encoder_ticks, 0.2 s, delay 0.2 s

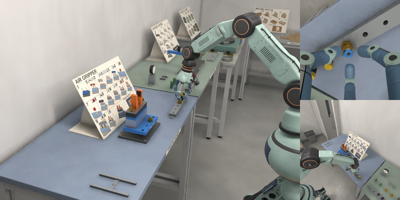R joints 22 37 86 15 45 -62, 547 -192 61, 15 8 -99, 86 49 17, 30, tips 0 -23 147, 20 11 146, -20 11 147. Torso joints 272. Base. Camera 164 1418 768, 30 -86 -41, -94 -34 3
2300,2464,3023,2220,2562,1348,30,0,-23,147,20,11,146,-20,11,147,272,0,0,2048

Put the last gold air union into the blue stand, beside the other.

2300,2481,3029,2223,2543,1339,30,0,-23,147,20,11,146,-20,11,147,272,0,0,2048
